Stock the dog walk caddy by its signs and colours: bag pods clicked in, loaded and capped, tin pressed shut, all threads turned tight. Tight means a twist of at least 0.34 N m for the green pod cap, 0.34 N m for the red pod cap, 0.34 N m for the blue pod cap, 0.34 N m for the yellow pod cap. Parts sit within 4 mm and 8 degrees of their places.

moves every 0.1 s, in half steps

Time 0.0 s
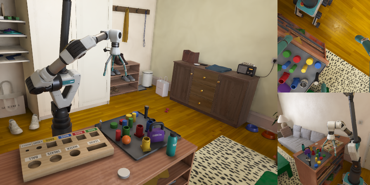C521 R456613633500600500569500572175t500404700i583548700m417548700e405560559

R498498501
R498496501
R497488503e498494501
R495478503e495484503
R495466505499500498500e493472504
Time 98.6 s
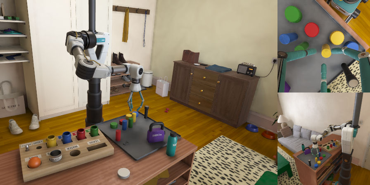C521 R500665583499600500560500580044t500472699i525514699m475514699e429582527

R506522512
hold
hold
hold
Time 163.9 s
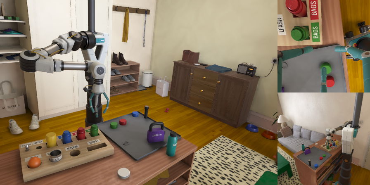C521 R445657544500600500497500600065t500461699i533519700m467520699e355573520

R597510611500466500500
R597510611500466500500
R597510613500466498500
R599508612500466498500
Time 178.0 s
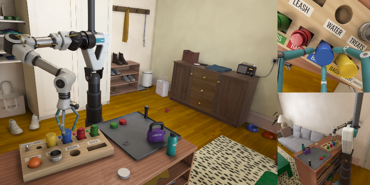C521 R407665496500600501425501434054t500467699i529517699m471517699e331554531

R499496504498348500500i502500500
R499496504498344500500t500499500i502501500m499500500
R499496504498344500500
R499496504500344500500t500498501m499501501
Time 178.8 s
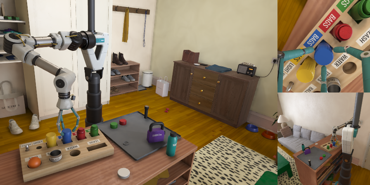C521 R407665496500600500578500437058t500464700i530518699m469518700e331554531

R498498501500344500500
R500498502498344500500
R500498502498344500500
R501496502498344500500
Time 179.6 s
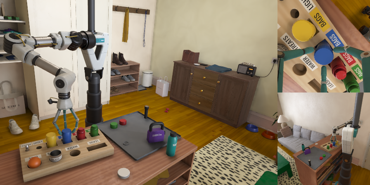C521 R407665496500600501549499587058t500464700i530518699m469518700e331553531

R501496502498344500500
R501496502498344500500
R501498502500344500500
R501500504500344500500
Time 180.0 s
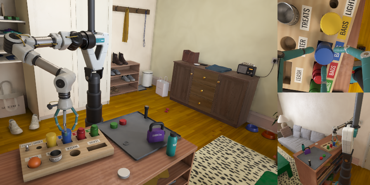C521 R407665495500600500465500594058t500464700i531518699m469518700e331553530

R501502504500346500500t500503500i498499500m503498500
R501504504498362500500t500505500i496498500m505497500
R499504504498386500500t500505500i496498500
R499502504500424500500t500505500i496498500m505497500
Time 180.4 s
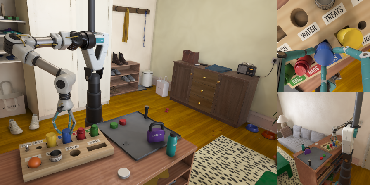C521 R408666496500600500411500545050t500469700i528518699m473515700e331554530

Rt500505500i501499500m501500500
R500500502t500504499i495495499m507497498
R500502502500500500500t500511497i485490496m516492495
R500504502500528500500t500517495i476487493m525488492
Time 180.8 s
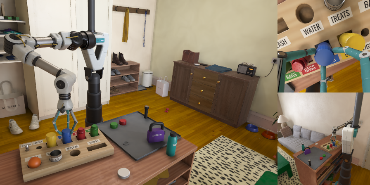C521 R408666496500600501407500536047t500472699i527516699m474514699e331554530

R500504502500560500500t500517495i476487493m525488492
R498504501500600500500
R498504501500628500500i475488493
R497504503500646500500
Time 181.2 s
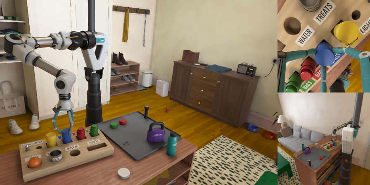C521 R408666495500600500438500578046t500473699i528516699m474514699e331554530

R497504503500654500500
R497504503500658500500
R497504505500660500500
R497504505502660500500i474489493m524489493
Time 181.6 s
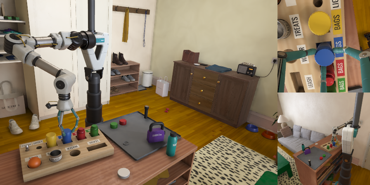C521 R407666495500600500509500600046t500472699i527516699m474514699e331554530

R499504506502658500500
R499504506502658500500
R500504508500658500500
R500504508500660500500i474490493m525490493
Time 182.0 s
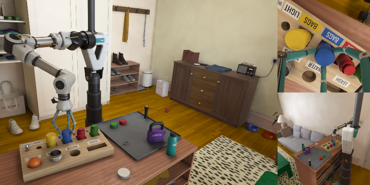C521 R407666495500600500588500548046t500473699i527516699m474514699e331554530

R500504508500660500500
R503504507500658500500
R503504507500658500500
R504504507500658500500
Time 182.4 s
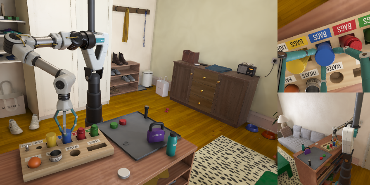C521 R407666496500600500593500464046t500473698i527516699m474514699e331554530

R505504505500658498500
R505504505500658498500
R505504503500658498500t500515496i474491492m525491493
R505504503502658500500e502510499
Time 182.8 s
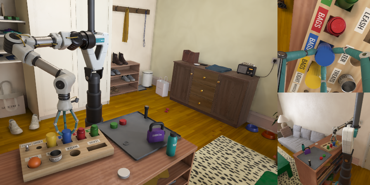C521 R407667496500600500542500409046t500473698i527516699m474514699e331553530

R506504501502658500500
R504502501500660500500
R504502501500660500500
R502504500500660500500
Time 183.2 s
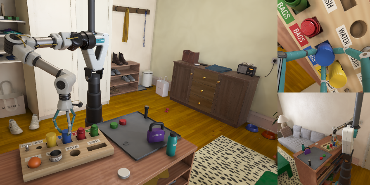C521 R407667496500600500458500409046t500473698i527517699m474514699e331554530

R502504500500656500500
R500502500500638500500t500514497m526492493
R500502500500616500500
R500502500500576498500
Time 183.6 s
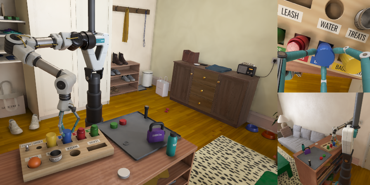C521 R408667496500600500406500466046t500473698i527517699m474515699e332555530

R500502500500542500500
hold
hold
R498502501
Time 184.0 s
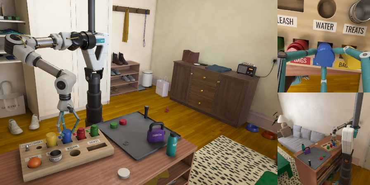C521 R408667496500600500401500483046t500473698i527517699m474515699e332555530

hold
Rt500507498i487495497m514496497
R498498501t500501500i500500501m500500501
R498496501t500499500i501500500m499500500
Rt500499500i501501500m499501500
R500494502499486498500t500499500i501501500m499501500
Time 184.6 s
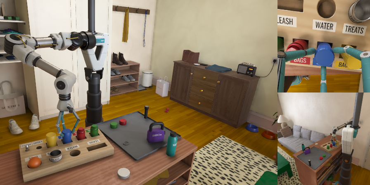C521 R408667496500600501401500483051t500470699i529518699m472516699e332555530

R500490502499458498500t500498500i502502500m498502500
R501488504498422500500t500498500
R501488504500388500500i500501500
R501492504500366500500t500497500i499499500
